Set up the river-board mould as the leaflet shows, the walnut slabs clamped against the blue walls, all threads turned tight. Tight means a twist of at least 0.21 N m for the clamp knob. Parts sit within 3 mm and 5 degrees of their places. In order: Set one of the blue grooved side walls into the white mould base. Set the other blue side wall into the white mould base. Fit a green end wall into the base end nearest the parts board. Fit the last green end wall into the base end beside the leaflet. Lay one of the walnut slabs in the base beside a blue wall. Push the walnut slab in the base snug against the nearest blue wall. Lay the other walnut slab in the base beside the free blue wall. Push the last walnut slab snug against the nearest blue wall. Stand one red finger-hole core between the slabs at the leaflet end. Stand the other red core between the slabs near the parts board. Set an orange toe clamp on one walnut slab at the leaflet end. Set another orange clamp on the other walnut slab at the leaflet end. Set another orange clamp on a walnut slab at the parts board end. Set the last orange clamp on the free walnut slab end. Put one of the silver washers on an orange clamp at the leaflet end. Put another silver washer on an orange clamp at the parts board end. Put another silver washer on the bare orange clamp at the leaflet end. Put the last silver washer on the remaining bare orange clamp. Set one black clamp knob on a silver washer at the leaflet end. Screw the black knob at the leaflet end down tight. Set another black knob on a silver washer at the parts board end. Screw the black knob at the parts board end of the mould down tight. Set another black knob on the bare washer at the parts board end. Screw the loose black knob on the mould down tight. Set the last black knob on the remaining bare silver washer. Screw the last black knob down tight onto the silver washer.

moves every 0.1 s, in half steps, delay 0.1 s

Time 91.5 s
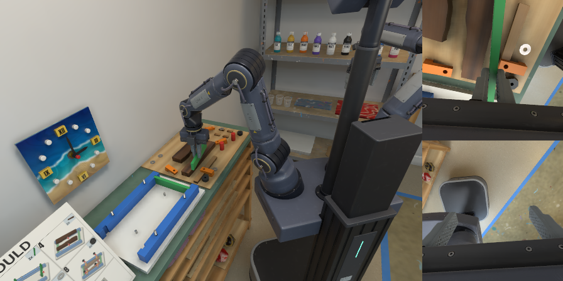C534 R658618512500600500598500520110e678561436 L472661455499600499597500474011e519557414

L451488408496460503500
L449488407496460503500
L449488407496460503500
L447486406496460503500
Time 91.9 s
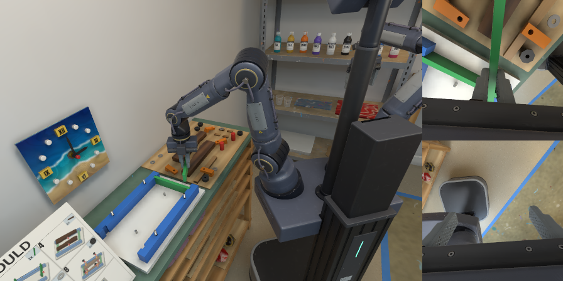C534 R658618512500600500598500520110e678561436 L462659436498600497600502503011e523556413

L449488407497460505500
L449488407497460505500
L449486407497458505500
L449486407497458505500
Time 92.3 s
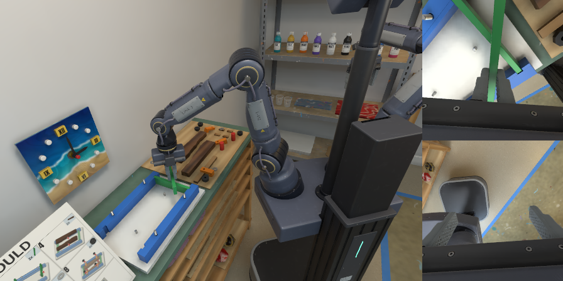C534 R658618512500600500598500520110e678561436 L452656417497600494595505531011e520557415

L450488410497460505500
L450488410497462505500
L449486407497462505500
L451486408497460505500
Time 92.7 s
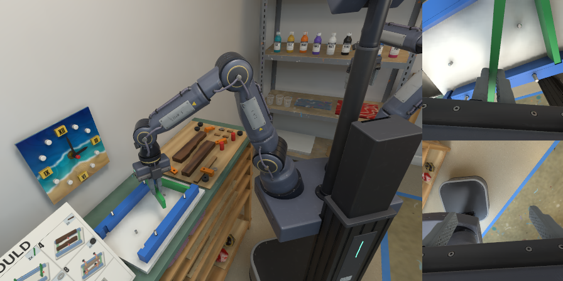C534 R658618512500600500598500520110e678561436 L441654398496600492582508557011e512559419

L451488408499460506500
L449488407499460506500e434536500
L450492410499462506500
L453502413499462506500
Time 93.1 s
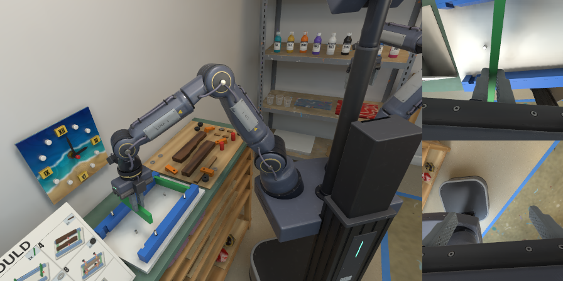C534 R658618512500600500598500520110e678561436 L431652379495599490562511578011e499565422

L464526432497470505500
L477546456498480504500
L490544480
L497530492499496502500
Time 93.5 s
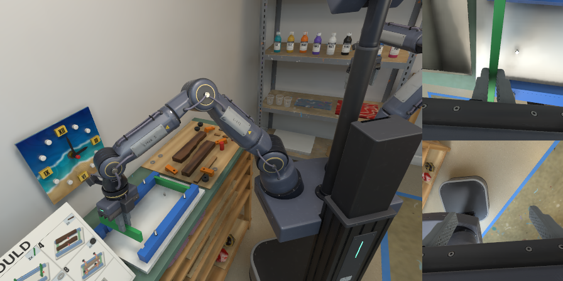C534 R658618512500600500598500520110e678561436 L424658366494599488546513588011e487575419

L502514501
hold
L502498501
hold
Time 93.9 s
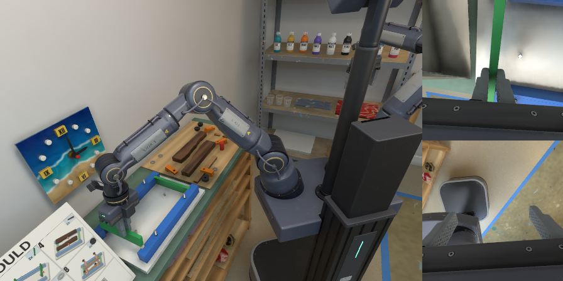C534 R658618512500600500598500520110e678561436 L423661366494599487545514588011e485576418

hold
hold
L504498502
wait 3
L502500501
L502504501
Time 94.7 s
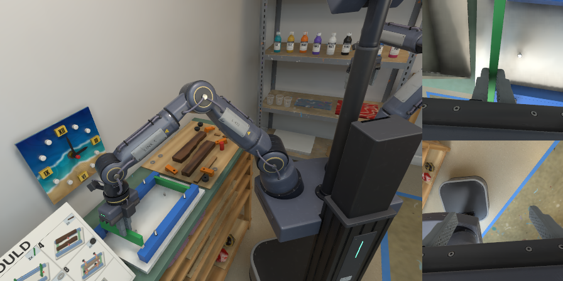C534 R658618512500600500598500520110e678561436 L424661366494599487545514588011e485576419

L503508499
L503510499
L503508499
hold
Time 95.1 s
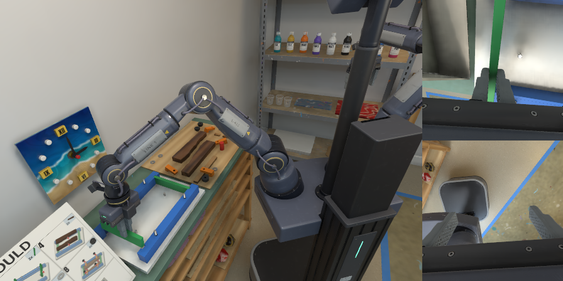C534 R658618512500600500598500520110e678561436 L424663366494599488545514588011e485577418

L503500504
hold
L503502504503500499500
L502502501506500496500
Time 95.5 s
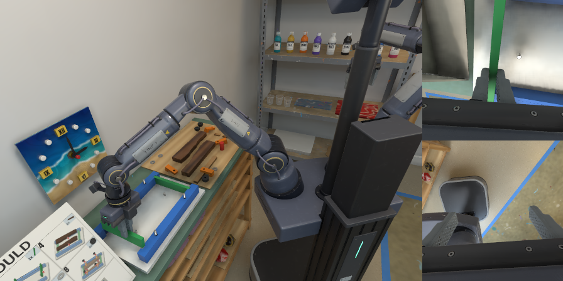C534 R658618512500600500598500520110e678561436 L424663367494599487545514588011e485577419

L501504498512500494500
L499506497514500493500
L500508496514500493500
L500508496512500494500
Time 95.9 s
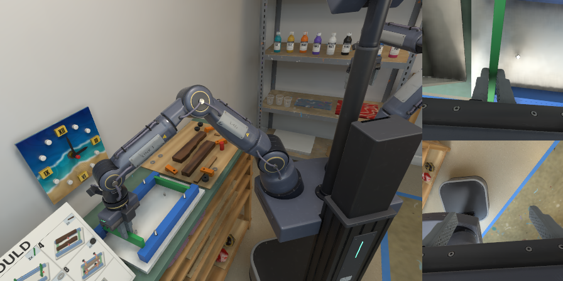C534 R658618512500600500598500520110e678561436 L424665366497600494545506589011e482579416

L499508497
L501508498503500499500
L502508501
L503510499
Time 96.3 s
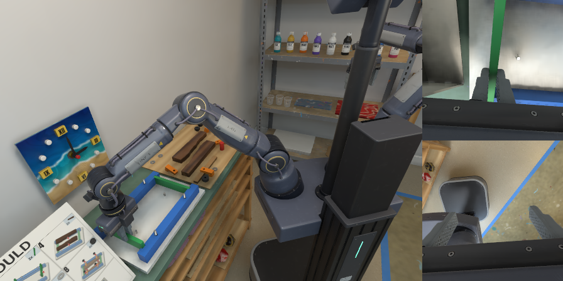C534 R658618512500600500598500520110e678561436 L423667366500600500546500589011e480583414

L502510501
L502510501
L502510501
L502510501
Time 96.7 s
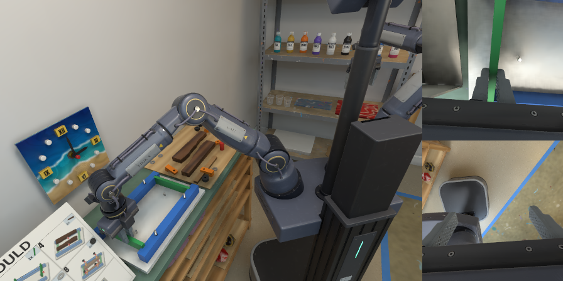C534 R658618512500600500598500520110e678561436 L423669366500600500545500589011e479583413

L501508498
L501508498
L503508499
hold
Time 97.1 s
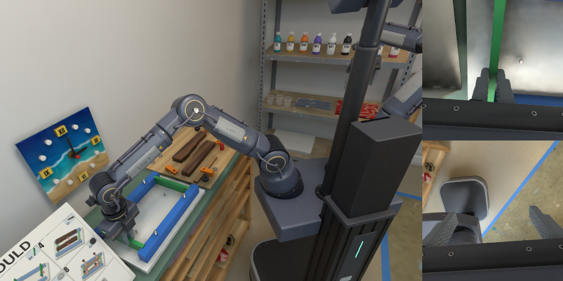C534 R658618512500600500598500520110e678561436 L423672366500600500546500589011e478584413

L502500501
hold
hold
L502502501500500500511
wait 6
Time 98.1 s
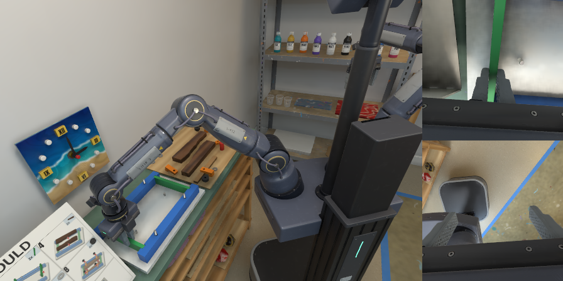C534 R658618512500600500598500520110e678561436 L423672366500600500545500589011e478584413

hold
hold
hold
L503488499496500503537
L504474502491498505500
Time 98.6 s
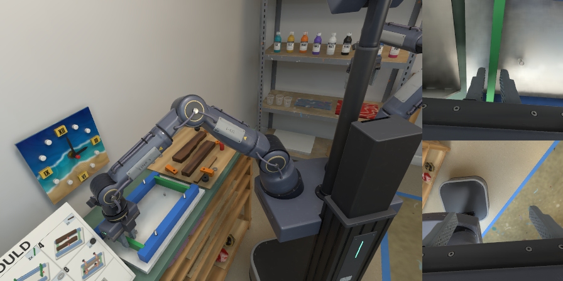C534 R658618512500600500598500520110e678561436 L423673366500600500545500589022e478585413

L509454513490494506500
L521444530491488505500
L539456554496476505500
L554476577499466502500
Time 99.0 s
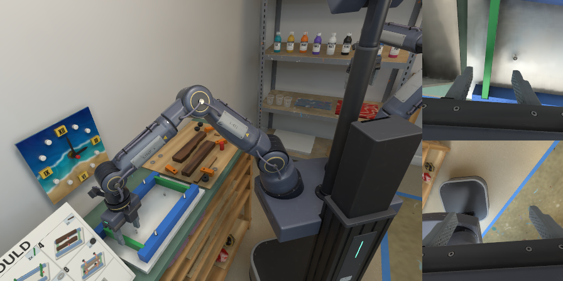C534 R658618512500600500598500520110e678561436 L425665369497600494542507591059e484577418

L562488585502464501500
L562492589504462502500
L558492587504462502500
L556494591504460500500
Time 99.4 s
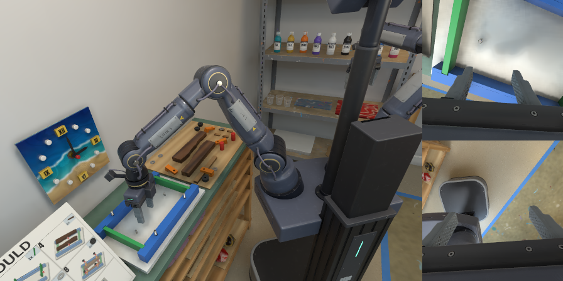C534 R658618512500600500598500520110e678561436 L437661386496600493517507598059e499566423

L553494589504460500500
L552494591504460500500
L551492593503460499500
L550492595503460499500
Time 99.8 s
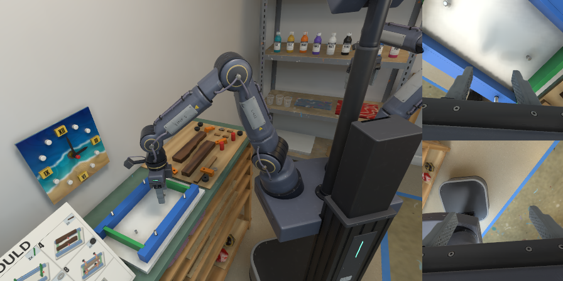C534 R658618512500600500598500520110e678561436 L448660405497600495490505599059e513558419

L545494597504460500500
L544494598504460502500
L542494598503460499500
L539492600503460499500
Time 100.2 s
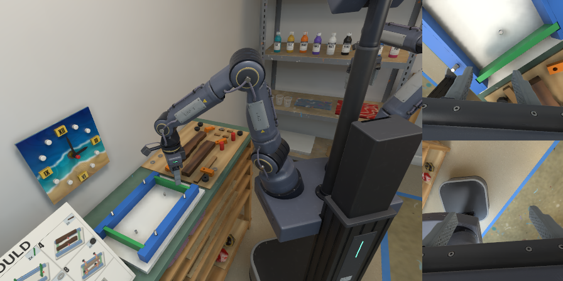C534 R658618512500600500598500520110e678561436 L457659425498600496463503593059e521556413

L537494599503460499500
L537494599504460500500
L532494600504460500500
L530494605503460499500
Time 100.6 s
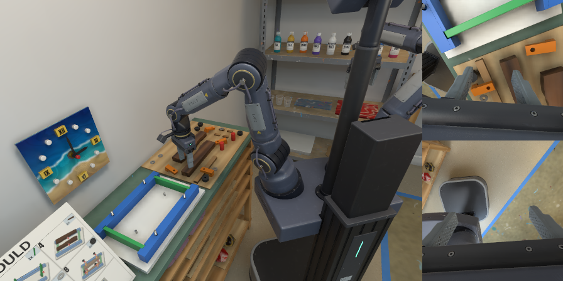C534 R658618512500600500598500520110e678561436 L465658445499600497438501579059e521557412

L528494604503462499500
L527496601503462499500
L523500591503466499500
L519508571503472499500
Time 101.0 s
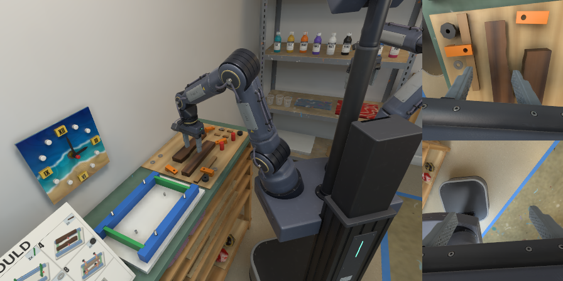C534 R658618512500600500598500520110e678561436 L471657467500600499419501559059e515558418

L512514545502482501500
L507516523502490501500
L503510508
hold
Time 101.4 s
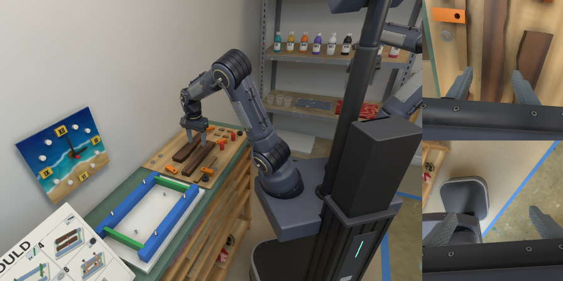C534 R658618512500600500598500520110e678561436 L473659478500600499412500547059e511559424

L501500498
hold
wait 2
L499498497
L498498495
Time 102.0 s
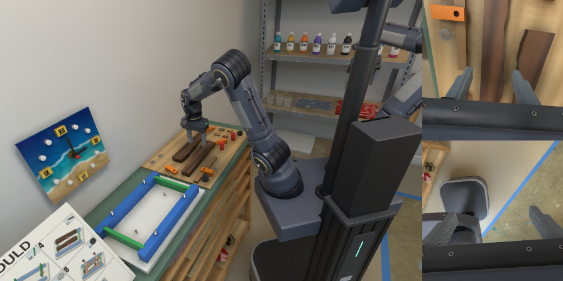C534 R658618512500600500598500520110e678561436 L473660479500600500411500546059e511559424

hold
L501500498
hold
hold
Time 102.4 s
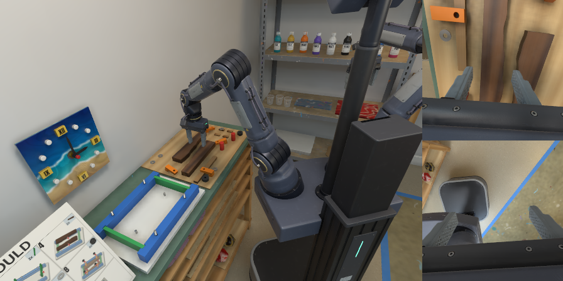C534 R658618512500600500598500520110e678561436 L473660478500600500411500546059e511559424

L501510498
L501524498
L501540498
L500550500
